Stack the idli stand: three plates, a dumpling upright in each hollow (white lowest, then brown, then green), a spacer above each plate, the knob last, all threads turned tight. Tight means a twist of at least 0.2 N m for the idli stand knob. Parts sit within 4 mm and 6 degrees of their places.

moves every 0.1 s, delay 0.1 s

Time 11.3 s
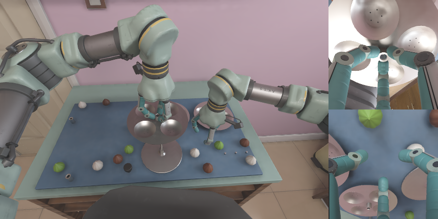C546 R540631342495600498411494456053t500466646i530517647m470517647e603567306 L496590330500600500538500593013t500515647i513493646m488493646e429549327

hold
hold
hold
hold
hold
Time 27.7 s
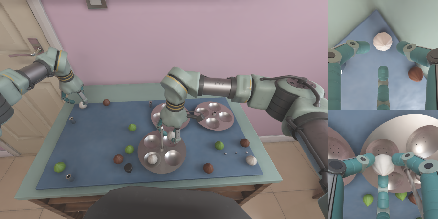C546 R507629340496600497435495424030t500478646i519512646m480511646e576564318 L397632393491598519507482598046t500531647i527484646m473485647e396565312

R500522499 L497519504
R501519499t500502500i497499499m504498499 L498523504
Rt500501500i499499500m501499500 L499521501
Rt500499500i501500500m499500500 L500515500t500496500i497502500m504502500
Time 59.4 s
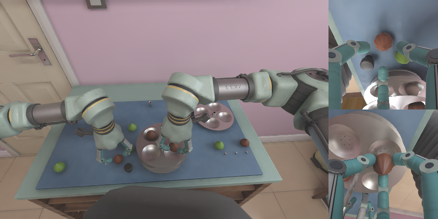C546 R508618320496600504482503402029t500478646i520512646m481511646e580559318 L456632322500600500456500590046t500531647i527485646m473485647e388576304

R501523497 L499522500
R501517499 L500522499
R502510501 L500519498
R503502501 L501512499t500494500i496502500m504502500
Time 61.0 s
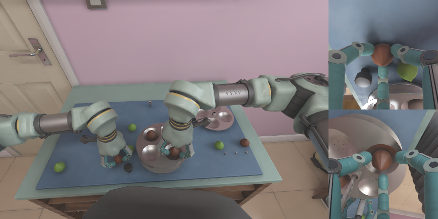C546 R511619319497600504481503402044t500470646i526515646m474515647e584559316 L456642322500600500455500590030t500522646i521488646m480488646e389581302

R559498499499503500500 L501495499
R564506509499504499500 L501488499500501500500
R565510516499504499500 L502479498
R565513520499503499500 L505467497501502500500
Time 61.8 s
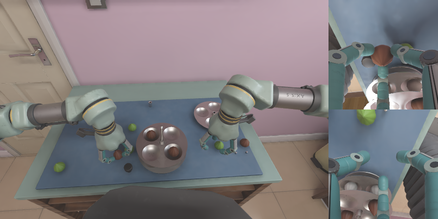C546 R546623326498600502475501403046t500469646i527515647m473515647e614559300 L459629321501600501458499591029t500521646i520488646m480488646e390574306

R564513523499504499500 L552468479501505499500
R563513523500503498500 L556478485501505499500m505505498
R561512522500503498500 L556487497501505499500
R553511520500503499500 L548494508501504499500
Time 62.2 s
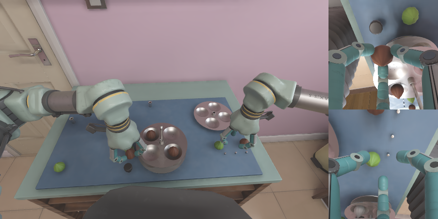C546 R569628335499600501471500404046t500469646i527515647m473516647e624559289 L476617315502600503464498593029t500521646i520488646m480489646e408569319

R542509515 L536499514501503499500
R528505510 L522501513
R514502504500501499500 L510501508
L503500503
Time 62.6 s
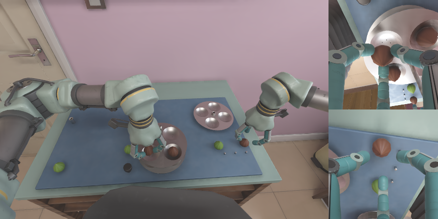C546 R583632340499600500468500405046t500469646i527515647m473516647e627560285 L488617318503600504467497594029t500521646i520488646m480489646e417569323

hold
hold
hold
hold
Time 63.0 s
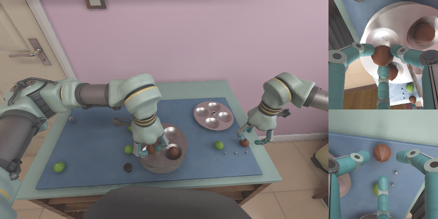C546 R584632340500600500468500405046t500469646i527515647m473516647e627560285 L488617319503600504467497594029t500521646i520488646m480489646e418569323

hold
R497498500 L498499499t500495498i495504498m506503498
hold
hold
hold
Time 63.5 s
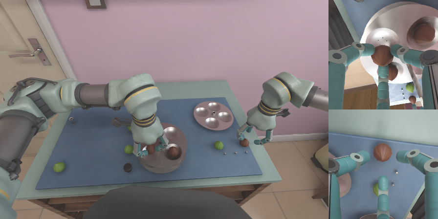C546 R583632340500600500468500405046t500469646i527515647m473516647e626560285 L488617319503600504467497594029t500521646i520488646m480489646e418569323

hold
R499505499 L499508498
R499512500 L498517498
R499520500 L498522498
R499523500 L498519499t500496498i496503498m504503498
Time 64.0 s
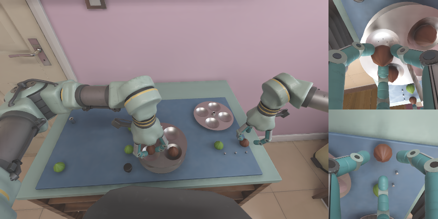C546 R583634341500600500468500405046t500469646i527515647m473516647e626562286 L488620319503600504467497594029t500521646i520488646m480489646e417572322

R499520499 Lt500499500i499501500m501501500
R499515499t500503501i496498500m504498500 Lt500501500i501500500m499500500
R499509499t500504501i495497500m505497500 L499498499t500502500i502499500m498499500
Rt500505500i495497500 L499494499t500503500i503498500m497498500
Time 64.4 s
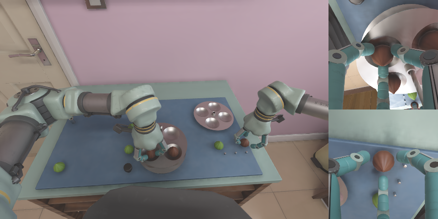C546 R583640341500600500468500405045t500469646i526515647m473515647e625564286 L488624319503600504467497594030t500522647i521488646m480488647e417574321

Rt500506500i495497500m505497500 L497486501501500499500t500504500i504497500m496498500
Rt500506500i495497500m505497500 L492479504501499499500t500507500i505497500m495497500e493492499
R499499499t500505500i498499500m502499500 L479477515501498499500t500506500e478486495
Rt500502498i496498498m503498498 L465479527501498499500m497498500e463487488
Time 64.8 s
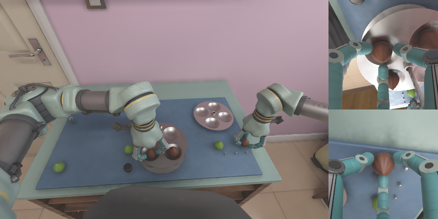C546 R583642341500600500468500405033t500476647i521512648m478512647e625565286 L487620320504600505466497594042t500528646i526485646m475486647e415571321

Rt500505497i492495496m508496496 L456487540502497498500t500502500e456487483
Rt500505497i492495496m509495496 L455495549502497498500e460492482
Rm508496497 L465504557502497498500
L477509563502497499500
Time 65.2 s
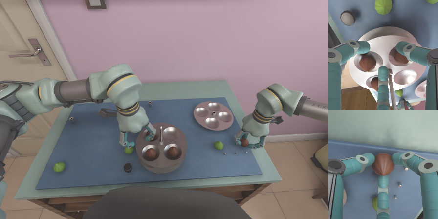C546 R583642341500600500468500405031t500477646i520511646m479512646e625565286 L474616333505600506463496593046t500531646i527485646m473484647e402568316

L491512567503497499500
R500498499i493497497 L500514568503497499500
R500496499 L508515568503497499500
R498492499 L513516568503497499500
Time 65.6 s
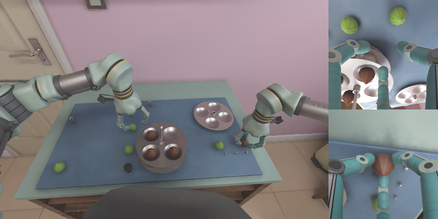C546 R583642341500600500468500405030t500477646i520511646m480512646e625565286 L471620355507599508460495592046t500531646i527485646m473484647e406569318

R492486500500502500500 L516517567503498499500
R484479501500503500500 L518517566503498499500
R468474503500505500500 L518516565503498498500
R455472505499507500500 L517515562503497498500
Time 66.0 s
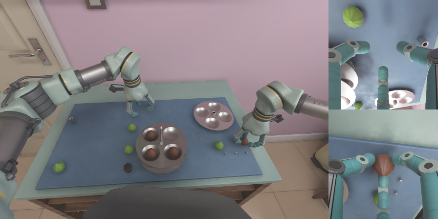C546 R580638341500600500466500406030t500477646i519511646m480511646e624563288 L475626377507599510458494590046t500531646i527485646m473484647e421570323

R444473506499508500500 L514512551
R439474507499509501500 L511509538
R437476506499509501500 L507504522502499500500
R436477506499509501500
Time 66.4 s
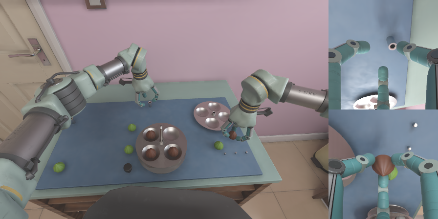C546 R566630343500600499459499409030t500477646i519511646m480511646e617561295 L479630392509599512456493589046t500531646i527485646m473484647e435570326

R435478506499509501500
R435478506499509501500
R435479506499509501500 L500499498
R435480504499509501500
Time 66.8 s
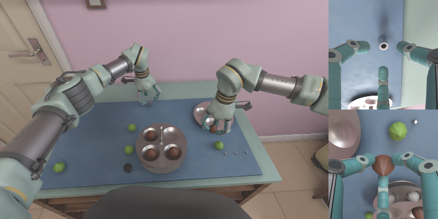C546 R543623345498600498449497414029t500477646i519511646m480511646e600559308 L481631395509599513455492589046t500531646i527485646m473484647e439569326

R435482501499509501500
R435484496499509501500
R437488490499508501500
R442492484499508501500
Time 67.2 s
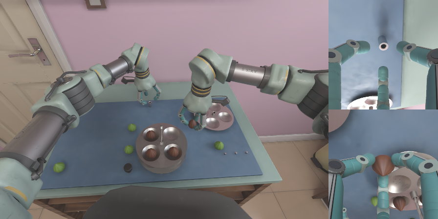C546 R522617346497600497440496420029t500477646i519511646m480511646e584558316 L481631395509599513455492589046t500531646i527485646m473484647e439569326

R455497481
R468500482500504500500
R483500487
R492500492
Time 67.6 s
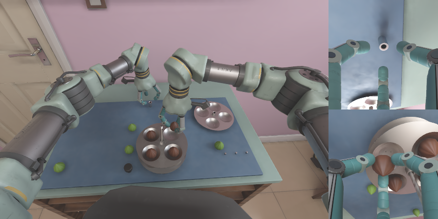C546 R507617340497600496435495424029t500477646i519511646m480511646e575559319 L481631395509599513455492589046t500531646i527485646m473484647e439569326

R498499496
hold
Rm506496497
hold
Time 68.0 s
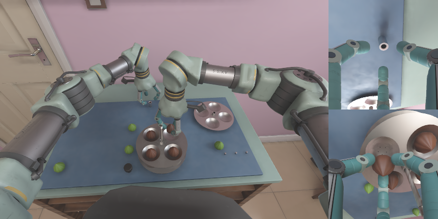C546 R506617339497600497435495424029t500477646i519511646m480511646e575559319 L481631395509599513455492589046t500531646i527485646m473484647e439569326

hold
hold
R502499499 L501498497
hold
hold
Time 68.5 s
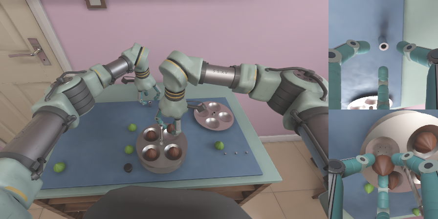C546 R506617339497600496435495424029t500477646i519511646m480511646e575559319 L481631395509599513455492589046t500531646i527485646m473484647e439569326

L500498497
hold
hold
Ri495496498
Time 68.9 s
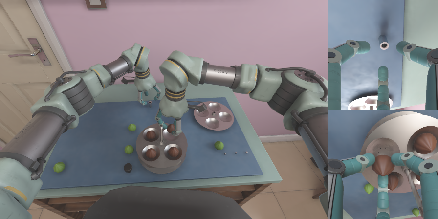C546 R506617339497600496435495424029t500477646i519511646m480511646e575559319 L481631395509599513455492589046t500531646i527485646m473484647e439569326

R500503499 L500502499t500495500i493504500m505503500
R501512499 L501508501i492504500
R501519498 L502515503t500495500i496502500m505503500
R501521498 L502521503t500495500i496502500m505503500
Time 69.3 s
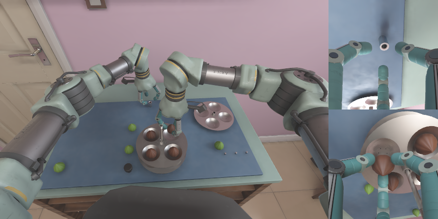C546 R506619339497600497435495424029t500477646i520510646m481511646e575561318 L481632395509599513455492589036t500527646i521488646m477487647e441571326

R501515498t500502499i497499499m503498499 L501522501t500498500i500500501m502501500
Rt500501500i499500500m501500500 L500518499t500497499i495503498m505503498
R500500499t500499500i501501500m499501500 L500511498t500497500i497502500m503502500
R500497499t500497500i503501500m498501500 L499506498t500496500i496502500m504502500
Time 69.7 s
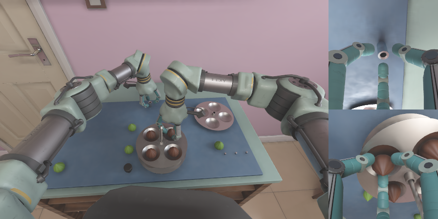C546 R507624339497600496435495424031t500477646i520511646m480511646e575564318 L482639396509599513455492589028t500523646i519489646m481489646e444574326

R501491500t500496500i503502500m497502500 Li497502501m503502501
R503484503t500494500i505503500m495503500 Lt500496500i496502500m504502500
R511480510500498500500i505503500m495503500 Lt500496500i496503500m505503500
R522480521500495500500t500497500i504503500 Lt500496500i496503500m505503500
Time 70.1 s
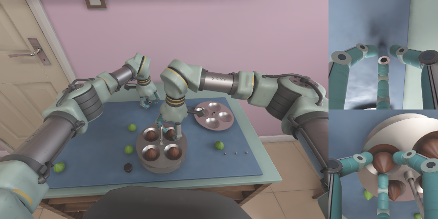C546 R507621340497600496435495424040t500471646i524513646m476514646e576561318 L481641397509599513455492589019t500518646i515491647m485491647e444574326

R535487530501490500500 Lt500496500i496502500m505503500
R545496536501486499500 Lt500496501i500499500m500500499
R550505537501483499500t500499500 Lt500498499i496502498m505502497
R553510537501482499500 Lt500496497i492505495m509505495
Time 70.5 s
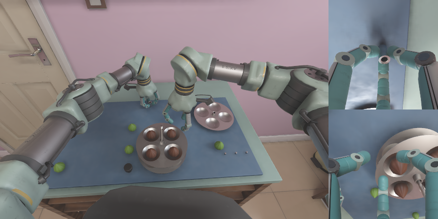C546 R518618350497600497444496417046t500470646i527515646m474515646e582557317 L481641397509599513455492589015t500515647i514492647m486492647e444574326

R553512536502481499500
R553513536502480499500 Li492504496m508504497
R553513535502480499500 L500497497m507503497
R553514535502480499500 L500494497
